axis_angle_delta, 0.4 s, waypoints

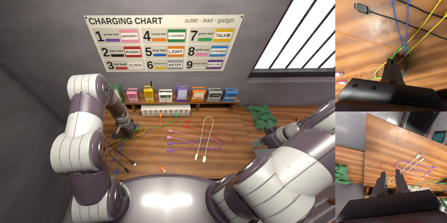R 297 -419 1028, 23 21 -95, -48 87 7, 26. L 420 225 887, 0 0 -100, 48 88 0, 3. Base. Head 0 52. Camera 17 -1 1623, 61 0 -79, 0 -100 0

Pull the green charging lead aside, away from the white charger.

right position: 0.0 0.0 0.0
left position: 1.3 5.2 0.0; rotation: 0.01 0.01 1.00 25.3; gripper: 0.0
base: 0.0 0.0 0.0
